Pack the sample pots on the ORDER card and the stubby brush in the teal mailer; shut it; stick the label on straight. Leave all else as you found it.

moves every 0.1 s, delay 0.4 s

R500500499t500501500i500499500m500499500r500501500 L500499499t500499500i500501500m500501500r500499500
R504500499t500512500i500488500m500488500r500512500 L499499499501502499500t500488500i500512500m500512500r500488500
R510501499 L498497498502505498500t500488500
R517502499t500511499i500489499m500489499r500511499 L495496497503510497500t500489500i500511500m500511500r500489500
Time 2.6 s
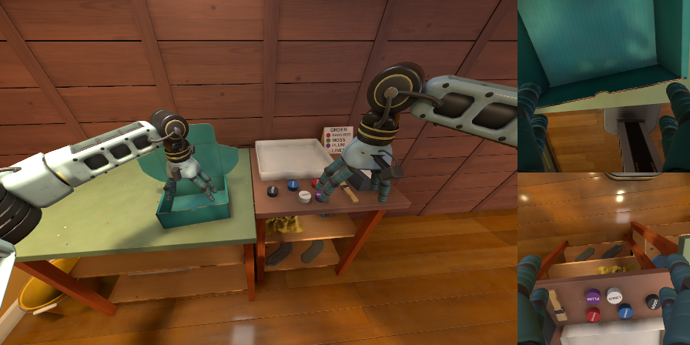C537 R554570322500600500400500502112t519434631i519566631m481566631r481434631e608527269 L448595345500600500600500498112t519566631i519434631m481434631r481566631e400549286 E501537

R522503500t500511499i500490499m500490499r500510499 L494494496505515496500t500489500i500511500m500511500r500489500
R528504500500499500500t500512500i500489500m500489500r500511500 L492493496506519494500t500489500i500511500m500511500r500489500
R533504501t500513500i500488500m500488500r500512500 L491492496506520493500t500489500i500511500m500511500r500489500
R537505501t500512500i500488500m500488500r500512500 L490492496506521493500t500489500i500511500m500511500r500489500
R539505501t500505500i500489500m500489500r500511500 L491492496506521493500t500495500i500511500m500511500r500489500
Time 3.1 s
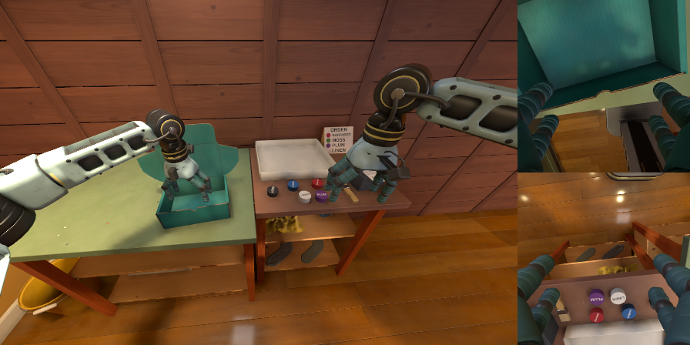C537 R559570322500600500400500502085t519450631i519551631m481551631r481449631e610528267 L447594345503600503599497487086t519551631i519448631m481448631r481552631e397550284 E501537

R540506501500499499500t500504500i500495500m500495500r500505500 L491492496507521493500t500496500i500504500m500504500r500496500
R541506501i500499500m500499500r500501500 L491492496507521493500t500496500i500504500m500504500r500495500
R541506501t500509499i500489499m500489499r500511499 L490492496507521493500t500495499i500506499m500506499r500494499
R541506501t500501500i500498500m500498500r500502500 L490492496506521493500t500485497i500523495m500523495r500477495
R540506501501499500500 L490492496506521493500t500494499i500509499m500509499r500491499
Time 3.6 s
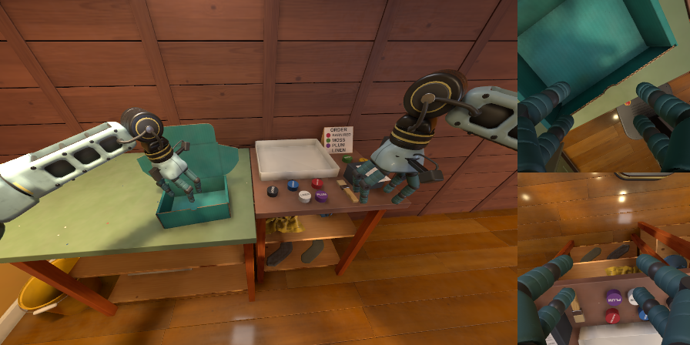C537 R573572323499600500400499501057t519464631i519537631m481537631r481463631e615533262 L443591344515599509591490459059t519538631i519463632m481463632r481537632e392551279 E501537

R540505501e507507488 L491492496506521493500t500504501i500495501m500495501r500505501
R541505501e506505489 L491492496507521493500i500489502m500489502
R541505501500499499500 L491492496507521493500
R541506501 L490493496507521494500t500502500r500504500
R540506501 L490493497506521494500
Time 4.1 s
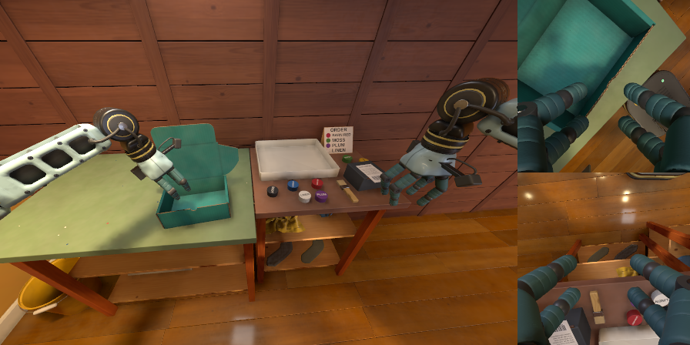C537 R591575324499600500400499500050t519467631i519533631m481533631r481467631e620538256 L440587343528595512572487432034t519527630i519476630m481476630r481523630e386553273 E501537

R540506501 L490492497506521493500
R540506501 L491492497506522493500
R539505501501499499500 L491492496507522493500
R538505501 L491493496507521493500
R534505501 L491493496507520493500
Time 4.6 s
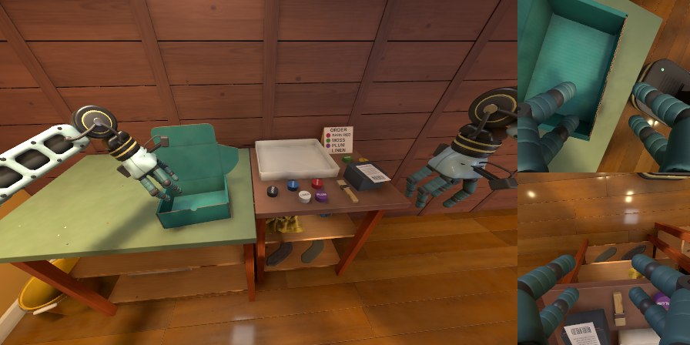C537 R609578325499600500400499498051t519466631i519534631m481534631r481466631e623541252 L436584342541590510545489411051t519534631i519467631m481467631r481534631e383554268 E501537

R529504501 L491493497506520494500
R523503501500499499500 L492493498505517495500
R519502500 L494495498504513496500
R513501499 L496497498502508497500
hold
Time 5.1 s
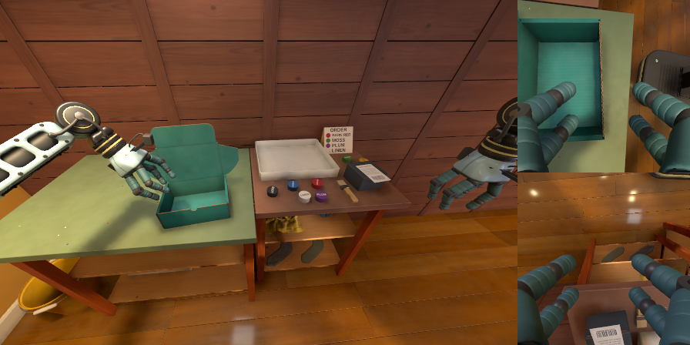C537 R625581326499600500400499498051t519466631i519534631m481534631r481466631e624543251 L432581340553585504514496401051t519534631i519466631m481466631r481534631e382555267 E501537

hold
hold
L500500499
hold
hold
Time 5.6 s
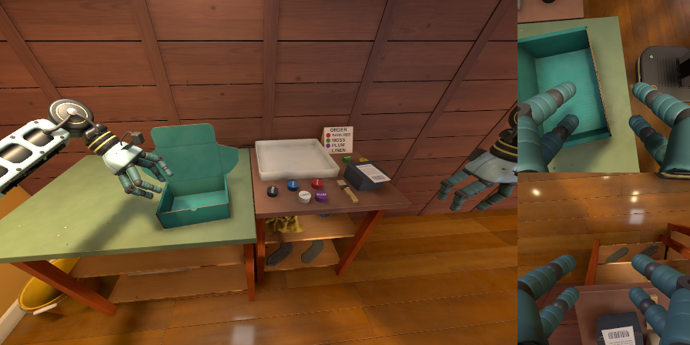C537 R632582326500600500400500497051t519466631i519534631m481534631r481466631e623544251 L430579340558582499498500400051t519534631i519466631m481466631r481534631e383556268 E501537

R499499499 L500500498
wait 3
B501499501
B504495506
L500499499 B510486515
B518477525
B525469534
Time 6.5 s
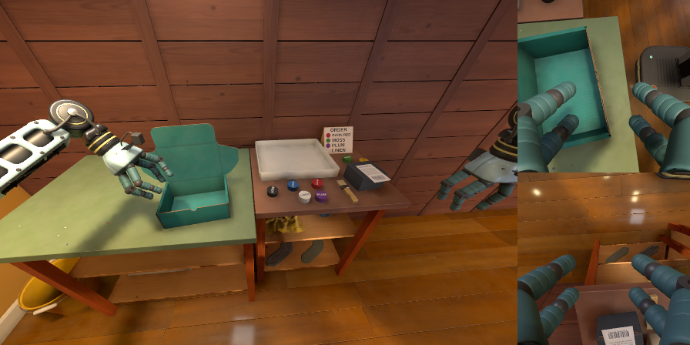C537 R632581326500600500400500497051t519466631i519534631m481534631r481466631e623544251 L430579340558582499498500400051t519534631i519466631m481466631r481534631e383556268 E501537

B530462541
B535457548
R500499498 B539453553
B541451555
B541450556
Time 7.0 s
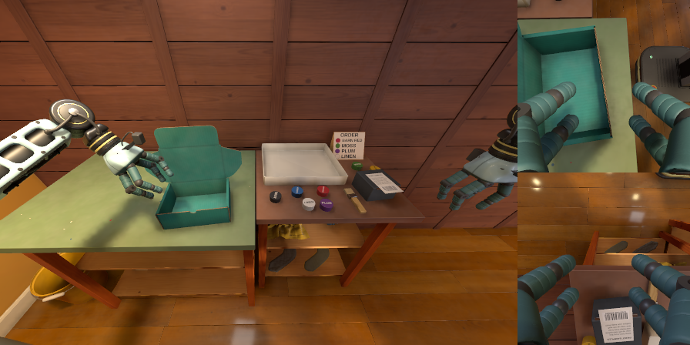C537 R632581326500600500400500497051t519466631i519534631m481534631r481466631e622544249 L431579340558582499498500400051t519534631i519466631m481466631r481534631e382556270 E501537

B540451555
B538453552
B535458547
B530463542
B524470534
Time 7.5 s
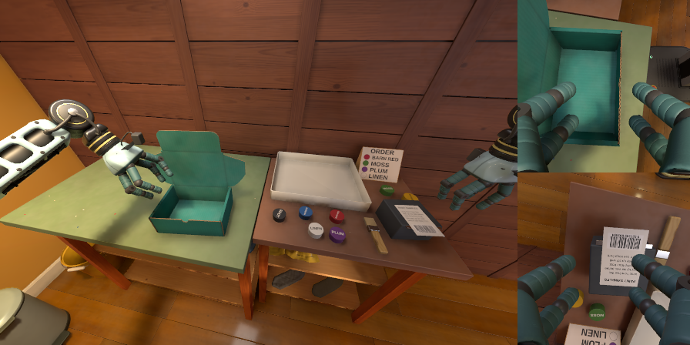C537 R632582326500600500400500497051t519466631i519534631m481534631r481466631e623544251 L430579340557582499498500400051t519534631i519466631m481466631r481534631e383556268 E501537

B518477525
B511486515
hold
hold
hold
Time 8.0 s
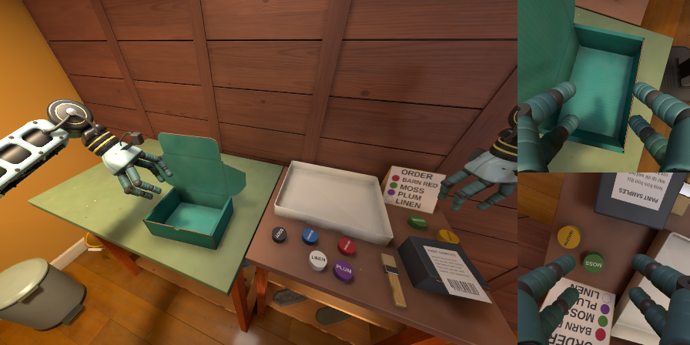C538 R631582325500600500400500497051t519466631i519534631m481534631r481466631e623544250 L430579339557582499498500400051t519534631i519466631m481466631r481534631e382556267 E501537

hold
hold
hold
hold
hold
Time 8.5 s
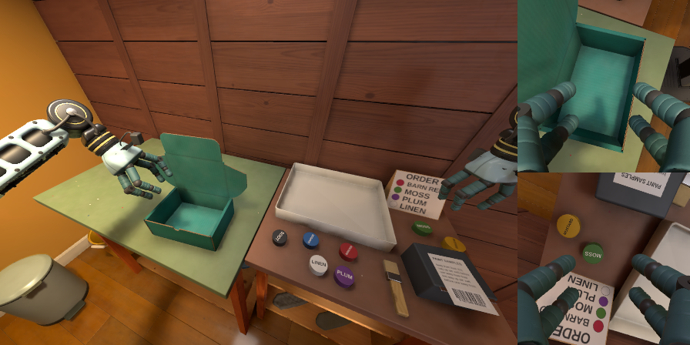C537 R632581326500600500400500497051t519466631i519534631m481534631r481466631e624544252 L431579340558582499498500400051t519534631i519466631m481466631r481534631e384556269 E501537

hold
hold
hold
R502509503
R504520506
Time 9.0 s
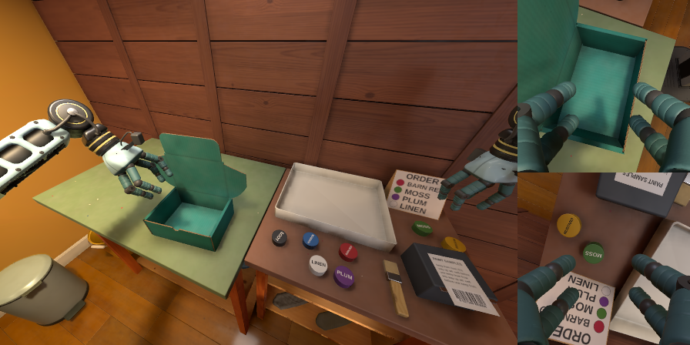C537 R632581326500600500400500497051t519466631i519534631m481534631r481466631e624544251 L430579340558582499498500400051t519534631i519466631m481466631r481534631e383556268 E501537

R508536512
R511548517
R512554519
R512555518
R508546513
R505534507
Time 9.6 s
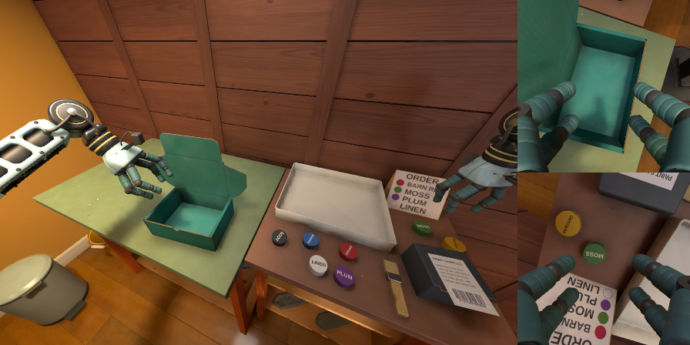C537 R633588328500600500400500497051t519466631i519534631m481534631r481466631e623545253 L430579340558582499498500400051t519534631i519466631m481466631r481534631e383556268 E501537

R502519502
hold
hold
R499499499
hold
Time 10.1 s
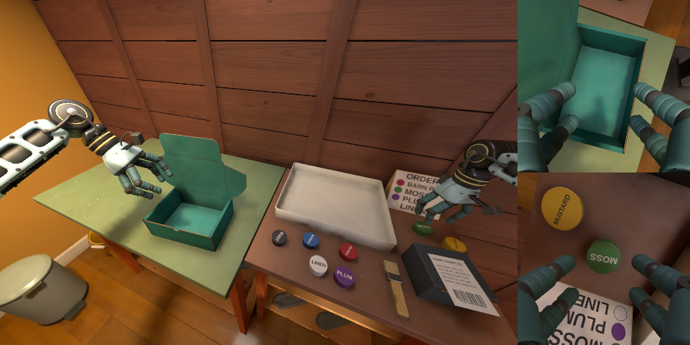C537 R637609335500600499400500497051t519466631i519534631m481534631r481466631e620549260 L430579339557582499498500400051t519534631i519466631m481466631r481534631e383556268 E501537

R499500499
R499507498
R498515498
R498523498
R499527498t500505500i500495500m500495500r500505500
R499525498
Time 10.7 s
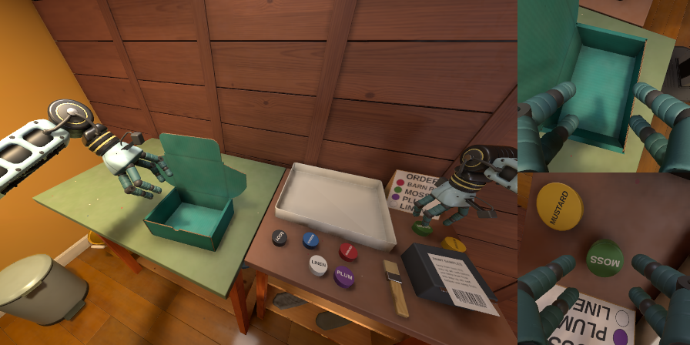C537 R638611335500600500400500497051t519466631i519534631m481534631r481466631e621550260 L430579339558582499498500400051t519534631i519466631m481466631r481534631e383556268 E501537

R499520499t500505500i500495500m500495500r500505500
R499512499t500505500i500495500m500495500r500505500
Rt500505500i500495500m500495500r500505500
Rt500505500i500495500m500495500r500505500
R500499499t500505500i500495500m500495500r500505500
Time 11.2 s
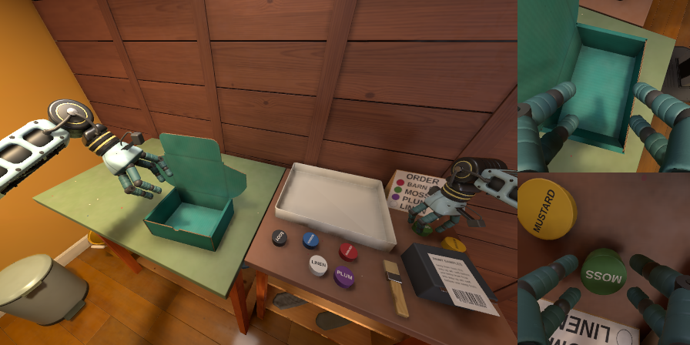C537 R637621335500600500400500497045t519470631i519531631m481531631r481469631e620553261 L430579340558582499498500400051t519534631i519466631m481466631r481534631e383556268 E501537

R500499499t500505500i500495500m500495500r500505500
Rt500499500i500499500m500499500r500505500
Rt500503499i500495498m500495498r500505498
R500498499t500507497i500488496m500488496r500510496
R500489499t500509497i500487496m500487496r500511496
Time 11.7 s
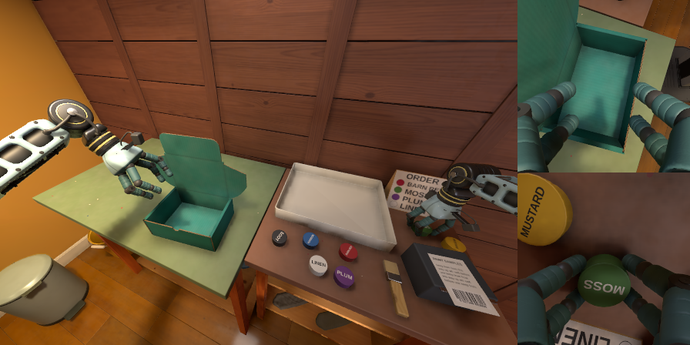C537 R637624335500600500400500497031t519477631i519524631m481524631r481476631e620554261 L430579339558582499498500400051t519534631i519466631m481466631r481534631e383556268 E501537

R498478499t500507498r500511497
R493464499e501488497
R485456499500499500500e501485496
R468462499500497500500m500488497r500512497e501486496
R452474500500496500500t500508498i500486496m500486496r500513496
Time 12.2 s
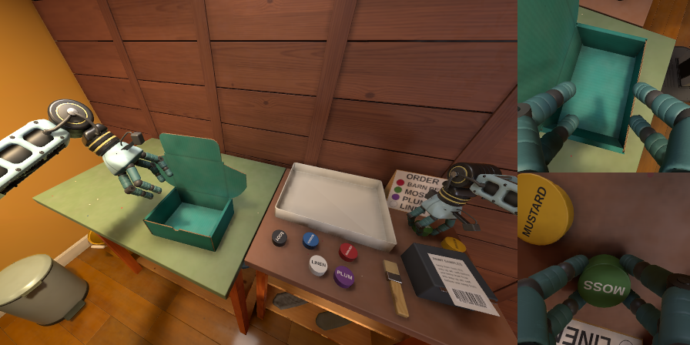C537 R637623335500600500400500497027t519479630i519522631m481522631r481478631e620553261 L430579339558582499498500400051t519534631i519466631m481466631r481534631e383556268 E501537

R441484500499495500500t500509497i500485495m500485495r500515495
R436489500499495501500t500510497i500484495m500484495r500516495
R435491500499495501500
R435492500500495501500
R435492500500495501500e490490516
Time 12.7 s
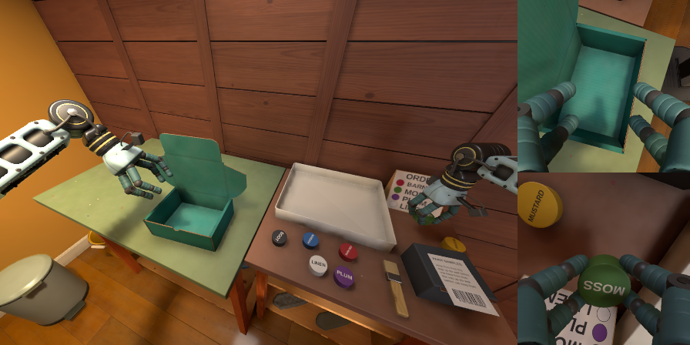C537 R628608335500600501400500494027t519479630i519522631m481522631r481478631e621548259 L430579340558582499498500400051t519534631i519466631m481466631r481534631e383556268 E501537

R435492500500494501500
R435492500500494501500
R435492500500495501500
R434492500500495501500
R434492500500495501500
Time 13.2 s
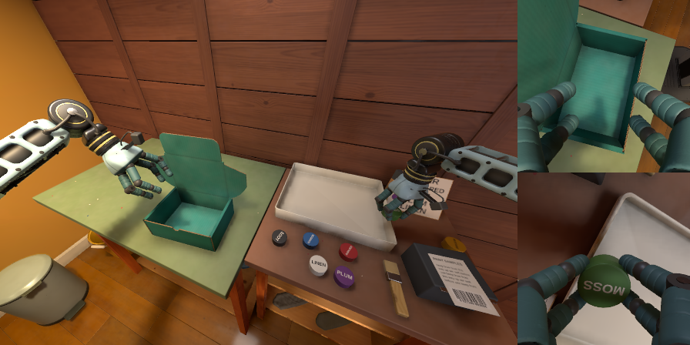C537 R600604336501600500401501487026t519479630i519522631m481522631r481478631e620546261 L430579340557582499498500400051t519534631i519466631m481466631r481534631e383556268 E501537

R435492500500495501500
R436492499500495501500e470488528
R438492499500495501500
R443492500500495501500
R454494500500496501500
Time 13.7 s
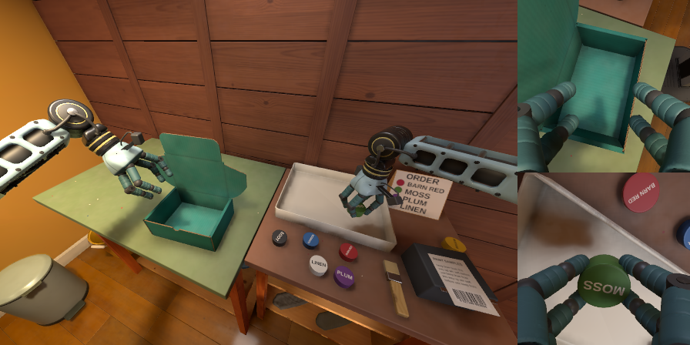C537 R572601336501600500402501479026t519479630i519522631m481522631r481478631e612541271 L430579339557582499498500400051t519534631i519466631m481466631r481534631e383556268 E501537

R467496499500497501500
R482497499
hold
hold
hold
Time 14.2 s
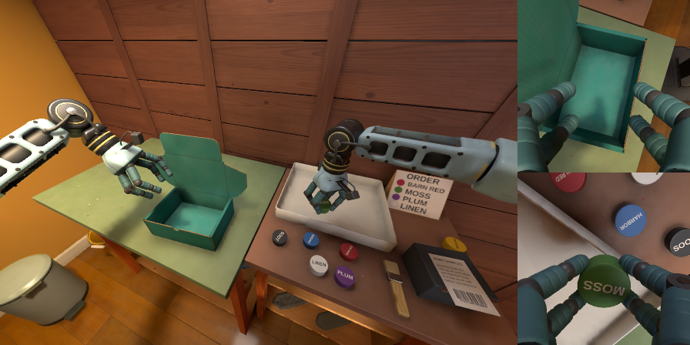C537 R545597337500600500404500472026t519479630i519522631m481522631r481478631e598536283 L431579339558582499498500400051t519534631i519466631m481466631r481534631e384556268 E501537

hold
hold
hold
R502500499
hold
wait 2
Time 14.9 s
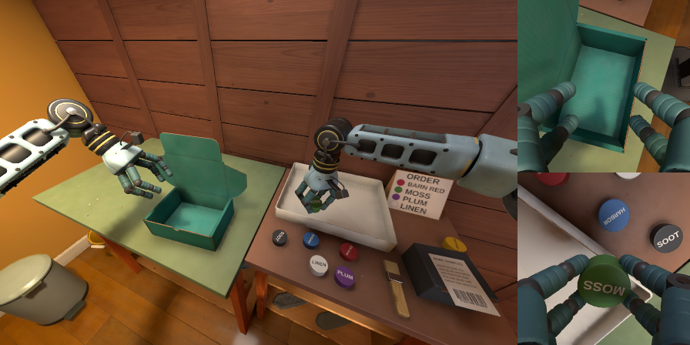C537 R542597337500600500404500471026t519479630i519522631m481522631r481478631e597536283 L430579339558582499498500400051t519534631i519466631m481466631r481534631e383556268 E501537

hold
B499505498
B499514494
B498524490
B497533487
B496541484
B496548481
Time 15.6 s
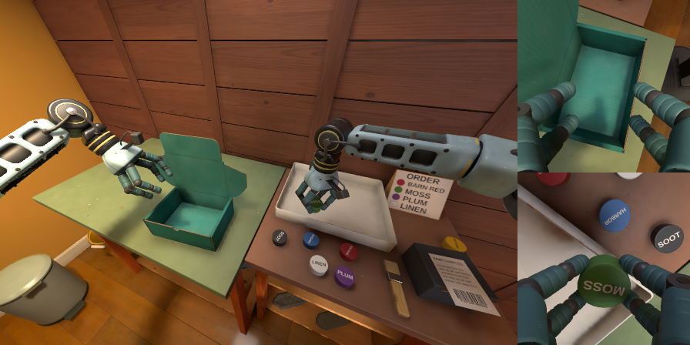C537 R542597337500600500404500471026t519479630i519522631m481522631r481478631e597536283 L430579339557582499498500400051t519534631i519466631m481466631r481534631e383556268 E501537

B495553478
B495558476
B495561475
B495562475
B495561475
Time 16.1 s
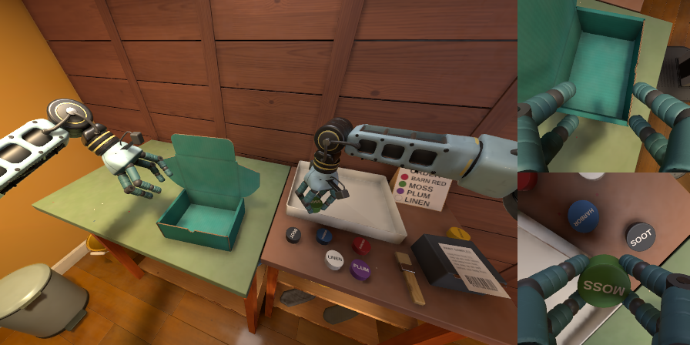C537 R542597337500600500404500471026t519479630i519522631m481522631r481478631e597536283 L430579339557582499498500400051t519534631i519466631m481466631r481534631e383556268 E501537

B495559476
B495556478
B496551480
B497545482
Rt499508498i501485495m501485495r501515495 B497537484
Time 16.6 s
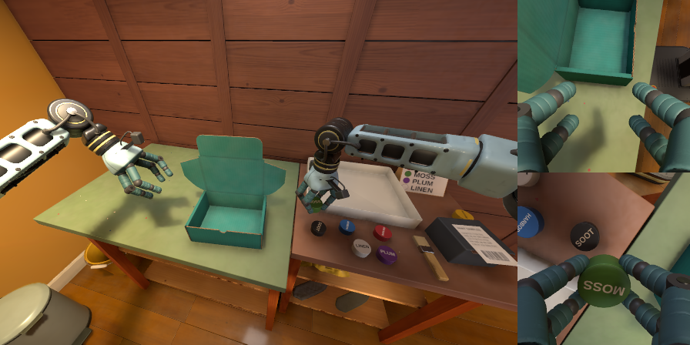C537 R542597337500600500404500471026t519479630i519522631m481522631r481478631e598536284 L431579340558582499498500400051t519534631i519466631m481466631r481534631e384556268 E501537

Ri501485495m501485495r501515495 B497528488
Ri501485495m501485495r501515495 B498519492
Ri501485495m501485495r501515495 B499510496
Ri501485495m501486495r501515495
Ri501485495m501486495r501515495
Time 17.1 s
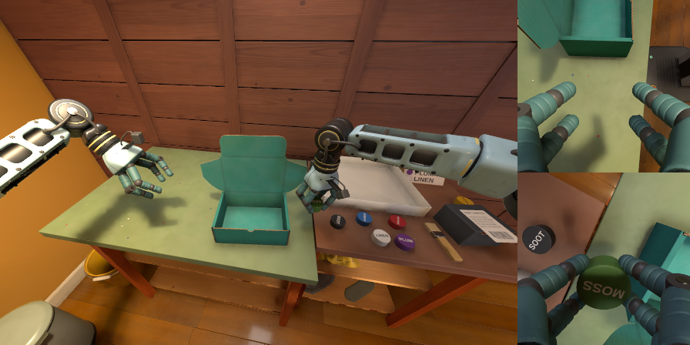C537 R543597337500600500404500471025t520480630i519521631m481521631r481479631e599536283 L431579340558582499498500400051t519534631i519466631m481466631r481534631e384556268 E501537

Ri501485495m501486495r501515495
Ri501485495m501486495r501515495
Ri501485495m501486495r501515495
Ri501485495m501486495r501515494
Ri502485495m502486495r502515494
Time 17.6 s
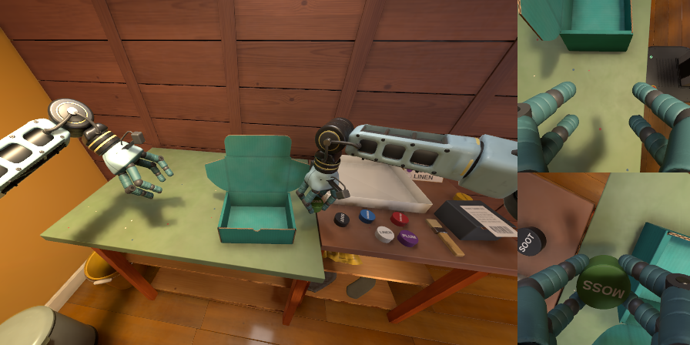C537 R542597337500600500404500471025t520480630i519521631m481521631r481479631e598536283 L431579339558582499498500400051t519534631i519466631m481466631r481534631e384556268 E501537

Ri502485495m502486495r502515495
Ri502485495m502486495r502515495
Ri502485495m502486495r502515495
Ri502485495m502486495r502515495
Ri502485495m502486495r502515495
Ri502485495m502486495r502515495 E497501
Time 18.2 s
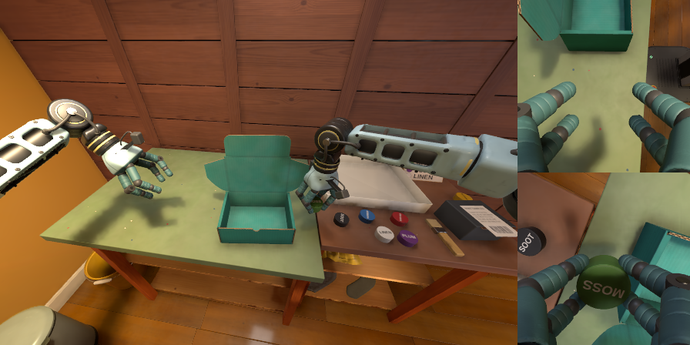C537 R542597337500600500404500471025t520479630i519521631m481520631r481479630e597536283 L430579339558582499498500400051t519534631i519466631m481466631r481534631e383556268 E501537

Ri502485495m502486495r502515495 E481504
Ri502485495m502486495r502515495 E458508
Ri502485495m502486495r502515495 E443511
Ri502485495m502486495r502515495 E449510
Ri502485495m502486495r502515495
Ri502485495m502486495r502515495
Ri502485495m502486495r502515495
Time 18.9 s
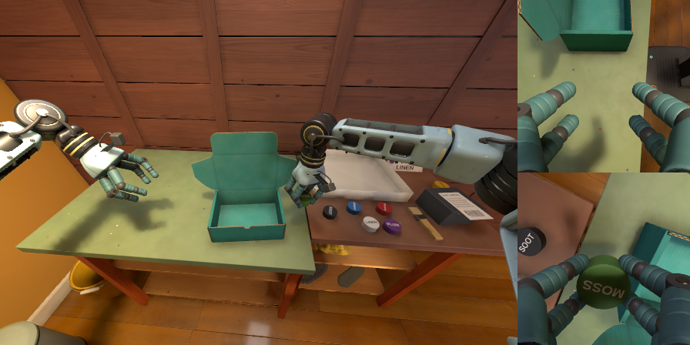C539 R527596342500600500409500458025t520479630i519521631m481520631r481479630e589536296 L416578329557582507512500401051t519534631i519466631m481466631r481534631e379555252 E493539

Rt498509498i502485495m502486495r502515495
Ri502485495m502486495r502515495
Ri502485495m502486495r502515495
Rt499509497i502485495m502486495r502515495
R497500499i502485495m502486495r502515495
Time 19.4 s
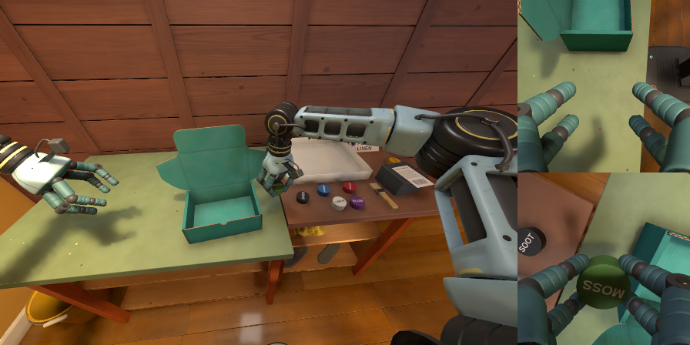C540 R514596344500600500414500448025t519479630i519521631m481520631r481479630e581535306 L405578319556582513523500403051t519534631i519466631m481466631r481534631e377554239 E487540

R489500499500499500500i502485495m502486495r502515495
R477501498500498500500i502485495m502486495r502515495
R465501498500497500500i502485495m502486495r502515495
R455501498500496500500i502485495m502486495r502515495
R448500498500496500500i502485495m502486495r502515495
R445500498501495500500i502485495m502486495r502515495
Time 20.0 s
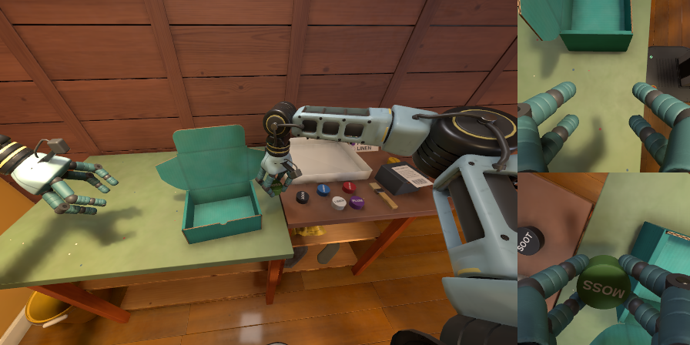C540 R512596344500600500415500448025t519480631i519521631m481521631r481479630e579535306 L405578319556582513523500403051t519534631i519466631m481466631r481534631e377554239 E487540

R444500497501495501500i503485495m503486495r503515495
R446500497501495501500i503485495m503486495r503515495
R450501497500496501500i503485495m503486495r503515495
R461504498501497501500i503485495m503486495r503515495
R476509499i503485495m503486495r503515495
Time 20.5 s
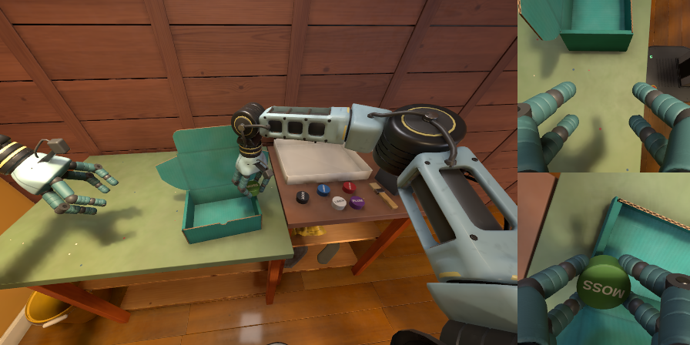C540 R493596344501600499418500443025t519480631i519521631m481521631r481479630e562536310 L405578319556582513523500403051t519534631i519466631m481466631r481534631e377554239 E487540

R489510499501499501500i503485495m503486495r503515495
Ri503485495m503486495r503515495
R500503499i503485495m503486495r503515495
Ri503485495m503486495r503515495
Ri503485495m503486495r503515495
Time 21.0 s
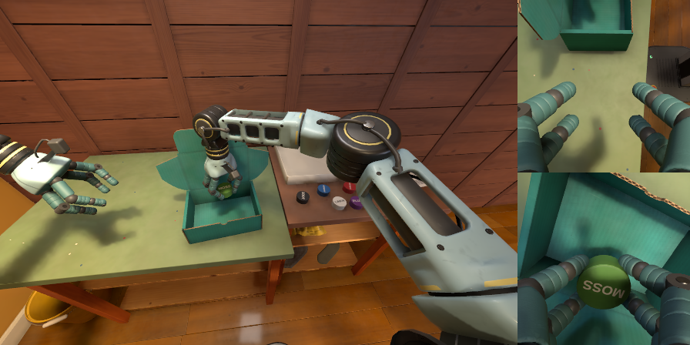C540 R473599343501600500421500439025t519480631i519521631m481521631r481479630e542539309 L405578319556582513523500403051t519534631i519466631m481466631r481534631e377554239 E487540

Ri503485495m503486495r503515495
R502504500i503485495m503486495r503515495
R502513500i503485495m503486495r503515495
R502525500i503485495m503486495r503515495
R502538499i503485495m503486495r503515495
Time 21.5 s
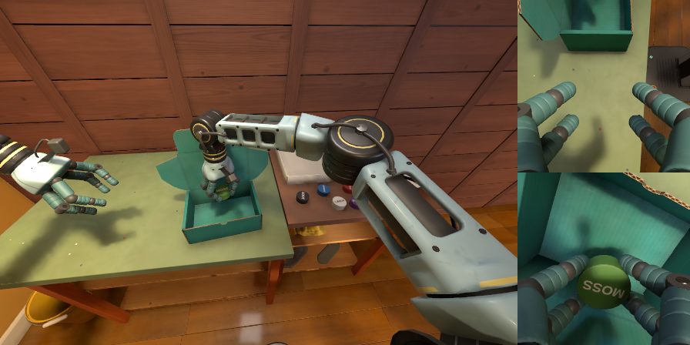C540 R472600343500600500421500438025t519480631i519521631m481521631r481479630e541540309 L405578319556582513523500403051t519534631i519466631m481466631r481534631e377554239 E487540

R502542499i503485495m503486495r503515495
R501539499i503485495m503486495r503515495
R501530499t499505499i502492498m502493498r502508498
R501522499t500501500i500499500m500499500r500499500
R501514499t500498500i500502500m500502500r500498500
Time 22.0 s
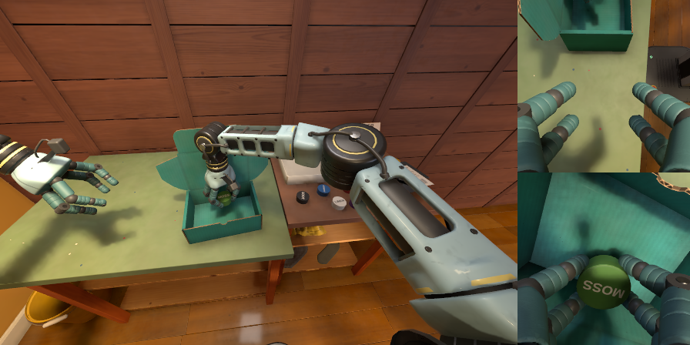C540 R472610343500600500421500438025t519480631i519521631m481521631r481479630e541543310 L405578319556582513523500403051t519534631i519466631m481466631r481534631e377554239 E487540

Rt500496500i500504500m500504500r500496500
R502502499t499489500i500511500m500511500r500490500
Rt499488500i500512500m500512500r500488500
Ri500508500m500508500
R501499499t500497500i500503500m500503500r500496500
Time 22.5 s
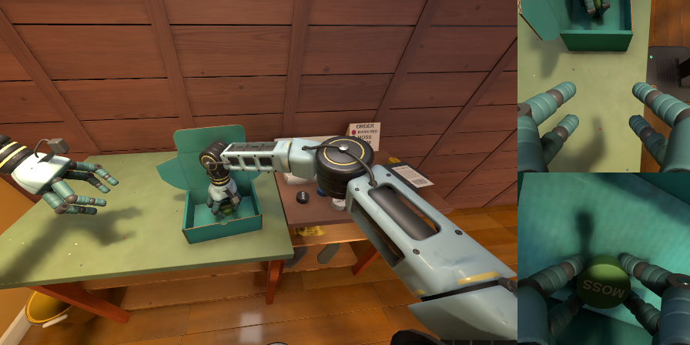C540 R472621343500600500421500438029t519478631i519523631m481522631r481477631e540550310 L405578319556582513523500403051t519534631i519466631m481466631r481534631e377554239 E487540

hold
Rt500501500r500501500
R501494499
R501484499
R501470499
R502455499
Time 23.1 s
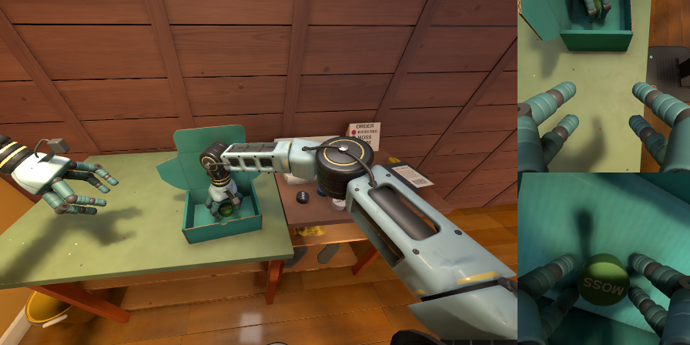C540 R472622343500600500421500438051t519466631i519533631m481533631r481466631e540550310 L405578319556582513523500403051t519534631i519466631m481466631r481534631e377554239 E487540

R506447499500499500500t500499500m500501500r500499500
R515444500500498500500
R529455501500494500500
R546473503500490500500
R559489504499487500500e553490501
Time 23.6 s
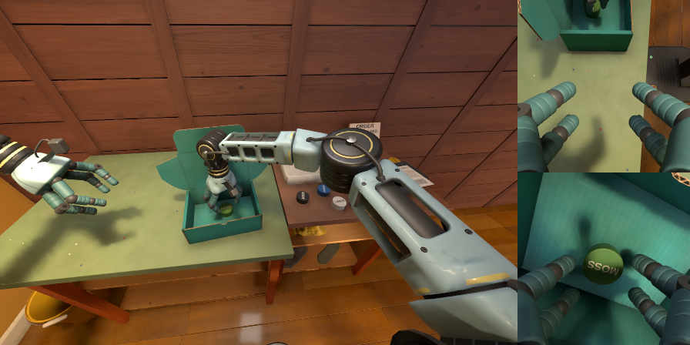C540 R472610343500600500421500438051t519467631i519533631m481533631r481467631e541546310 L405578319556582513523500403051t519534631i519466631m481466631r481534631e377554239 E487540

R566497504499486500500
R568500503499486499500
R568502503499486499500
R567503503500486499500
R567504504500486499500
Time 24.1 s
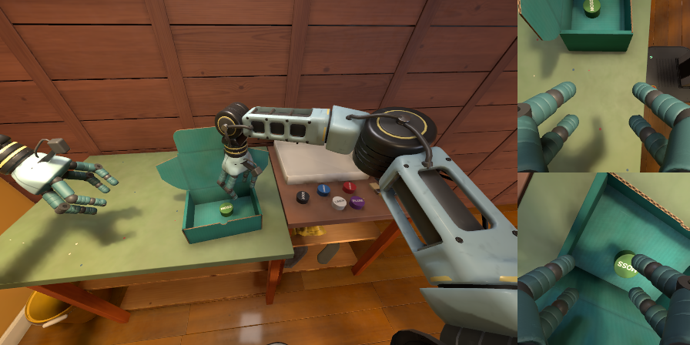C540 R489596345499600501430500429051t519466631i519533631m481534631r481466631e555537311 L405578319556582513523500403051t519534631i519466631m481466631r481534631e377554239 E487540

R567505504500486499500
R567507504499485499500
R567508503499485499500
R567509503499485499500
R567509503500486500500e537510475
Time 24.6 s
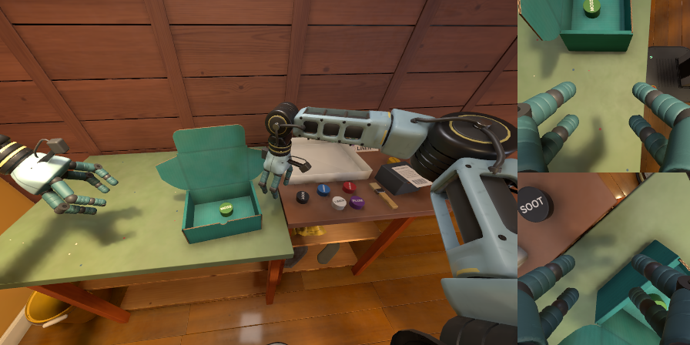C540 R520597347499600501448500415052t519466631i519533631m481534631r481466631e585538305 L405578319556582513523500403051t519534631i519466631m481466631r481534631e377554239 E487540

R566508504500486500500e533508474
R565508504500486499500
R565508504500486499500
R566508503500486499500
R566508503500486499500
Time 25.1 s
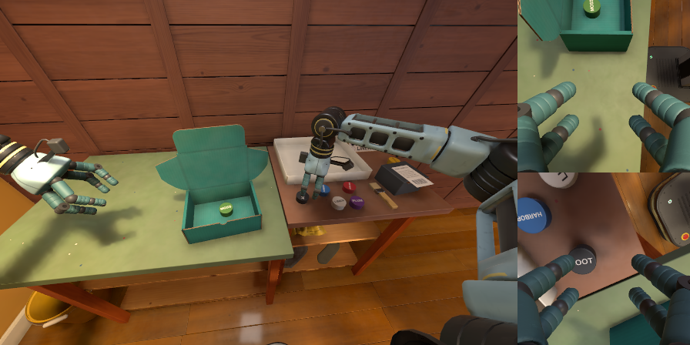C540 R546600349499600500466500406052t519466631i519533631m481534631r481466631e600542296 L405578319556582513523500403051t519534631i519466631m481466631r481534631e377554239 E487540

R564508503500486499500
R561508503500487499500
R550511503500489499500
R533515501
R517514500501497499500
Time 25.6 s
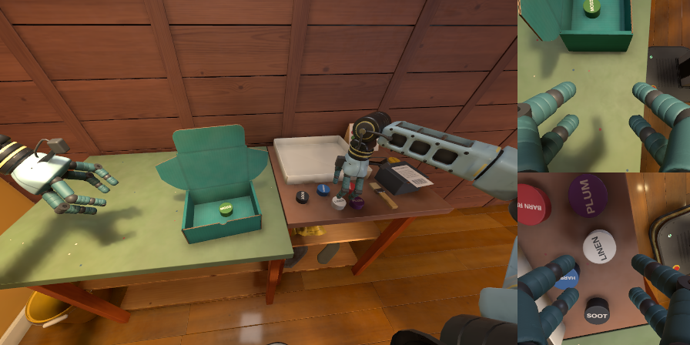C540 R574604351499600500487500401052t519466631i519533631m481534631r481466631e612547285 L405578319556582513523500403051t519534631i519466631m481466631r481534631e377554239 E487540

hold
R501503499
hold
R500500499500500500500
hold
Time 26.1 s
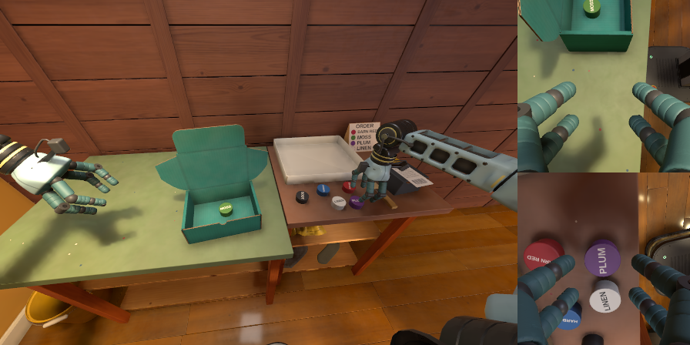C540 R591609352500600500499500400052t519466631i519533631m481534631r481466631e616551279 L405578319556582513523500403051t519534631i519466631m481466631r481534631e376554239 E487540

hold
R499507500
R498515500
R499524500
R499527500t500505500i500495500m500495500r500505500
R500525500
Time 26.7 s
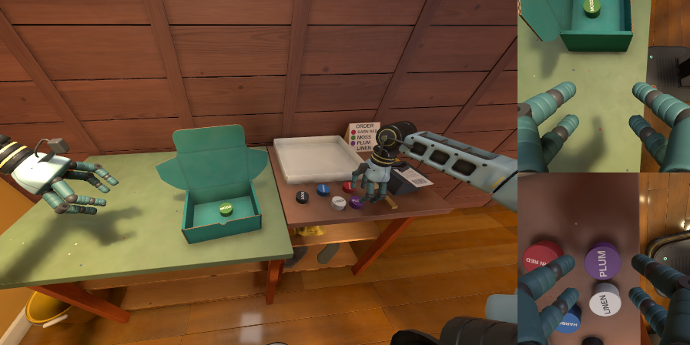C540 R591610352500600500499500400052t519466631i519533631m481534631r481466631e616551279 L405578319556582513523500403051t519534631i519466631m481466631r481534631e376554239 E487540

R500521499t500505500i500495500m500495500
R500513499t500505500i500495500m500495500r500505500
Rt500505500i500495500m500495500r500505500
Rt500505500i500495500m500495500
Rt500505500i500495500m500495500r500504500
